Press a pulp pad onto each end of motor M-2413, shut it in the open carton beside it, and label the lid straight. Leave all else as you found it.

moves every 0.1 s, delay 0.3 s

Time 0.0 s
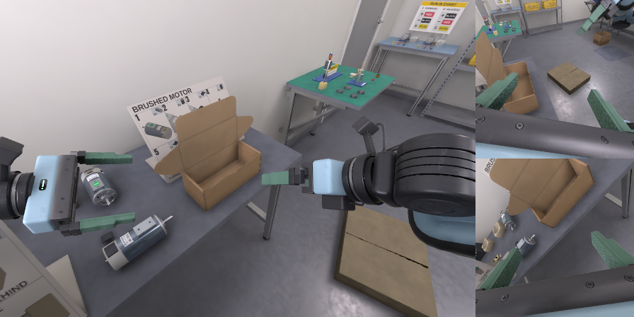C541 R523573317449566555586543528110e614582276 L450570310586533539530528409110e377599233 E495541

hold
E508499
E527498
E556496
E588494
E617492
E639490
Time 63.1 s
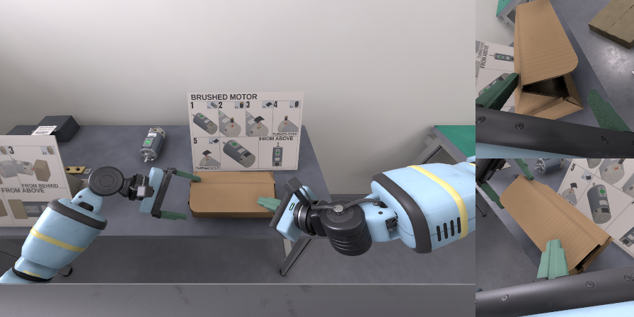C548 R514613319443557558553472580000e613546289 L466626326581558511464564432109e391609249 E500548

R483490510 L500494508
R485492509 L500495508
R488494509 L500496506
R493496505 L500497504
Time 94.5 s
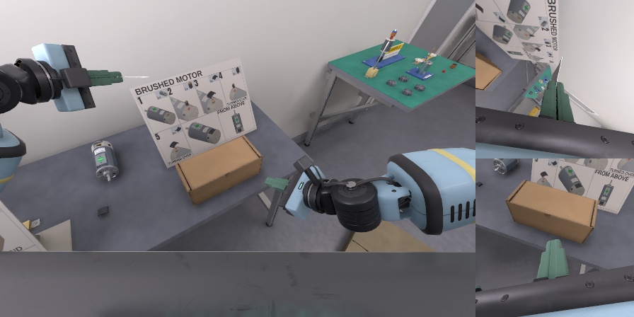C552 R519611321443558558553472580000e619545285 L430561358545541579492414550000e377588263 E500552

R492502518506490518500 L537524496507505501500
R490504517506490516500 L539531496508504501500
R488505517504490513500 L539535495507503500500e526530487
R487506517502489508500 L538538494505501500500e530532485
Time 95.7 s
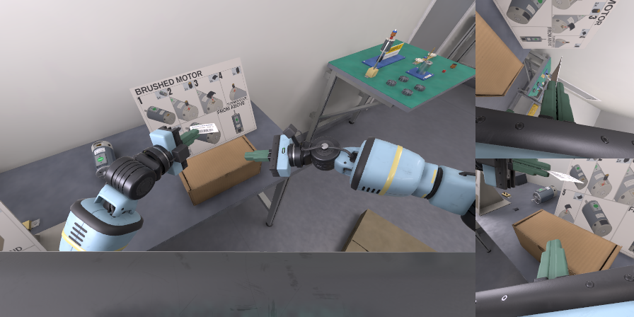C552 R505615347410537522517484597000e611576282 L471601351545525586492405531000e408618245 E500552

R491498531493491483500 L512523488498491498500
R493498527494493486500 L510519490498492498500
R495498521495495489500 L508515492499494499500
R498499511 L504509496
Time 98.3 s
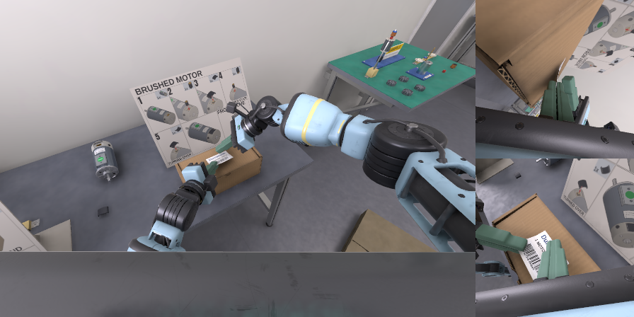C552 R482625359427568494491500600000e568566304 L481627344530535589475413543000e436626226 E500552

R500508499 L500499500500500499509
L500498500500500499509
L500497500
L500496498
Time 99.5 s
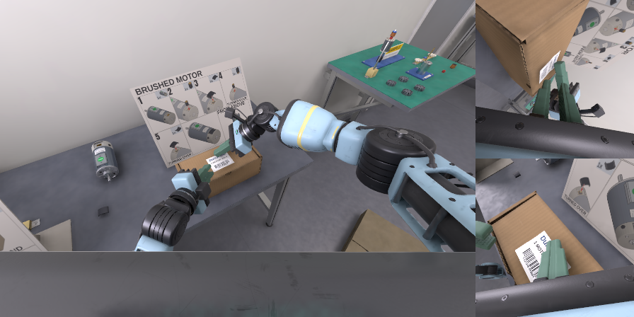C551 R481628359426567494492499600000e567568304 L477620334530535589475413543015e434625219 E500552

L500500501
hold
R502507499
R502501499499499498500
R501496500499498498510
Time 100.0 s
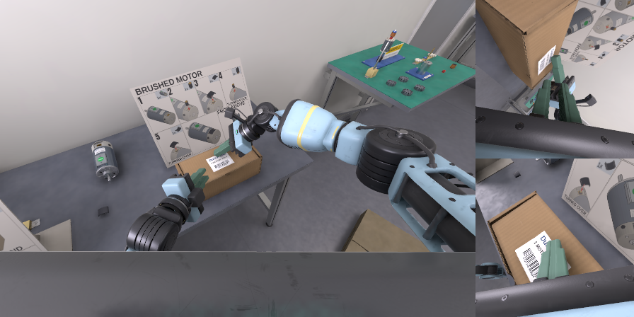C551 R481628359426567494492499600000e567568304 L475615328530535589475413543015e432625213 E500552

R501492498500495499507
R502491494501490500509
R503496492500486500500
R503499491500484500507
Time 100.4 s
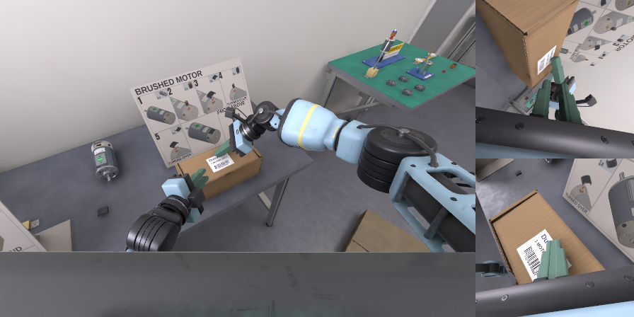C552 R481626358427568492489500599006e567567304 L475615327530535589474413543015e432625212 E500552

R503501491500484500500
R503503492500486500500
R502506494500491500500
R501510497500496500500
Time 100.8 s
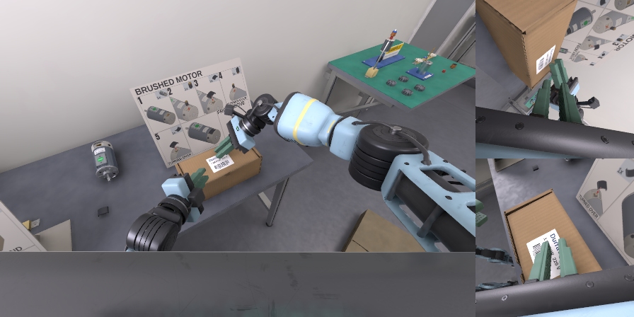C552 R482625355430568479471500596013e562567304 L475615328530535589474413543015e432625213 E500552

R500511499
R499509500
R495507496
R490506493
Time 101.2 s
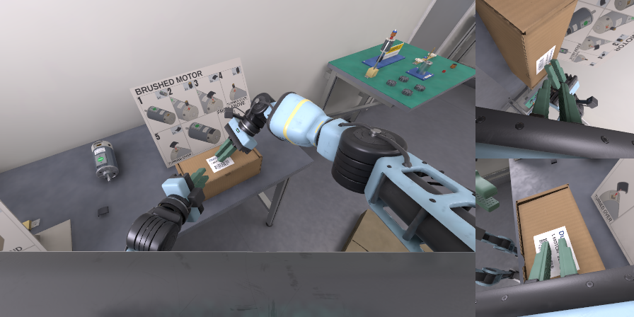C552 R483627353433568469458500591013e554568304 L475615328530535589474413543015e432625213 E500552

R488505492
R489504493
R500504499
R512504506
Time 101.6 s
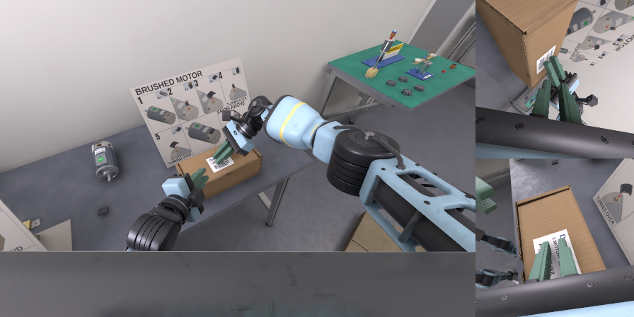C551 R480628351433568469458499591013e553569304 L475616328530535589474413543015e432625213 E500552

R520504511
R522504513 L500500501
R521501513
R519497511
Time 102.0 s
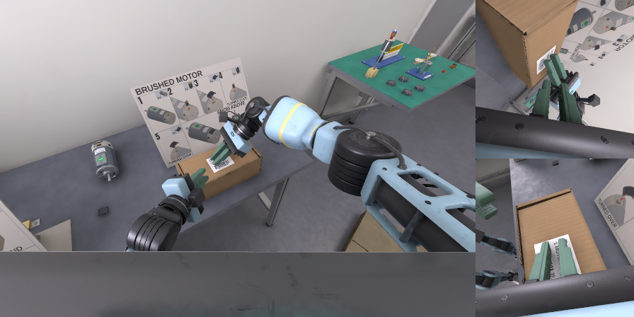C551 R480628351433568469458499591013e554569303 L475615328530535589474413543015e432625213 E500552

R516489509
R512482507
R507488504
R502497501
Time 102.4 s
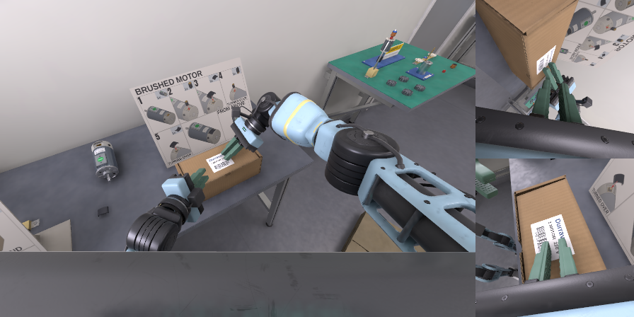C552 R490626356433568469458500591013e553567304 L475615328530535589474413543015e432625213 E500552

hold
hold
R500483500500500500540 L500483500500500501540
R501466500500500500540 L500466500500500501540e508502515
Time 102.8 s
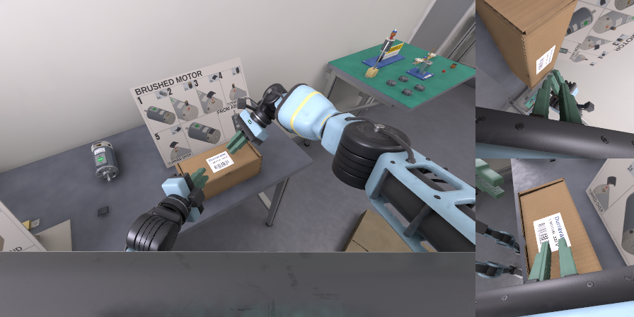C552 R492622358434568469458500591013e555566304 L475615328530535589474413543015e432625213 E500552

R502459500500500500540 L501459500500500500540e511502521
R500465499499500500540e513478505 L501465499499500500540e510502522
R499478500499499500540 L500479500500500500540e506501514
R500492500500500500540 L499492500500500500540e502500505
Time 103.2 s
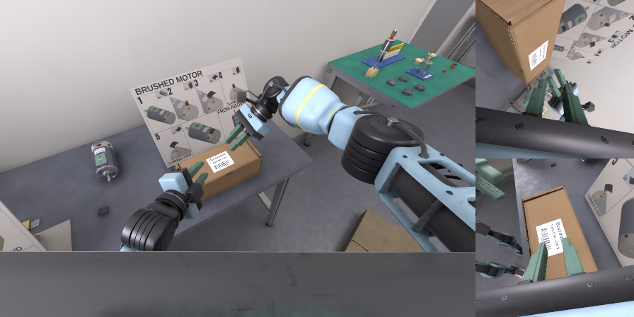C552 R492615358434568470458499591032e560562306 L475608328530535589475413543033e433625216 E500552

R500501500500500500535 L500500500500500500534e500500501
hold
L500501500
hold
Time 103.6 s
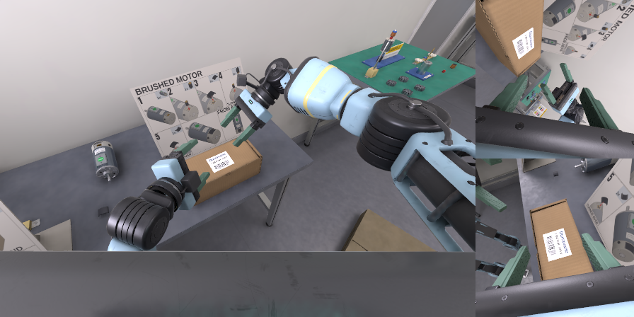C552 R492605358434568469458500591089e564556307 L475598328530536588475413543091e436625222 E500552

hold
R500500500
hold
hold
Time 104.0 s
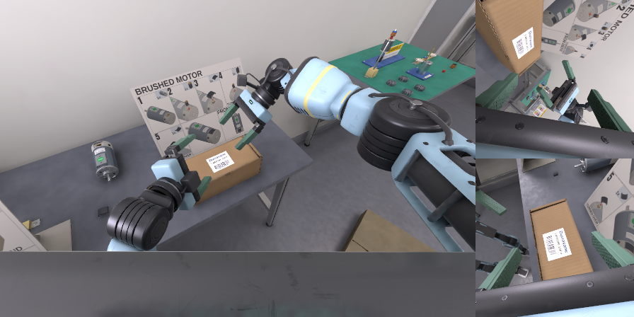C552 R492605358434568469458500591110e563556307 L475598328530535589475413543110e436625222 E500552

hold
hold
hold
hold
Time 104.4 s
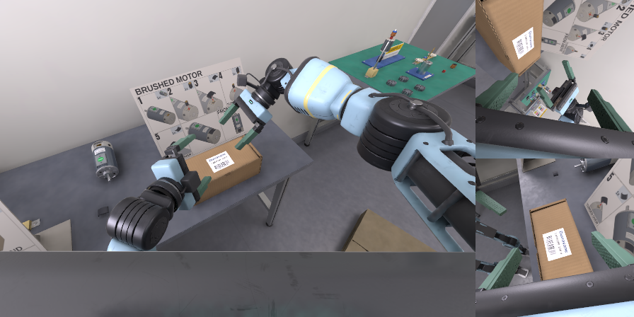C552 R492605358434568469458500591110e563556307 L475598328530535589475413543110e436625222 E500552

hold
hold
hold
hold
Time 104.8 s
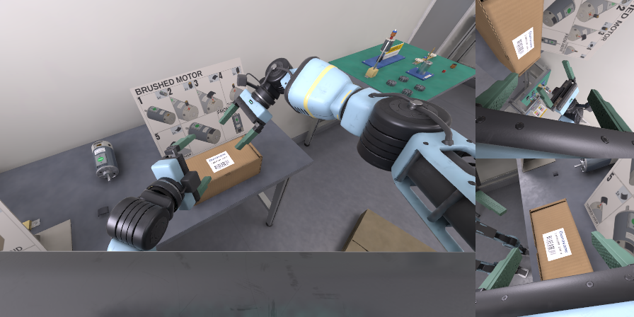C552 R492605358434568469458500591110e563556307 L475598328530535589475413543110e436625222 E500552

done
